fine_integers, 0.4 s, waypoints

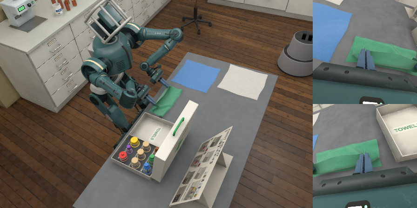R 366 -87 52, 82 -2 -57, -3 -100 -2, 2. L 373 95 54, 83 -1 -56, -1 -100 0, 2. Base. Camera 1033 -1070 1343, -37 56 -74, 88 48 -8
36624,-8696,5169,27812,-571,14596,222,37345,9525,5386,27696,-177,14665,220,0,0,0

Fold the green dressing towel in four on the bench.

38985,-8753,9369,27661,-578,14878,0,39609,9446,9606,27493,-183,15030,0,-1,3,1
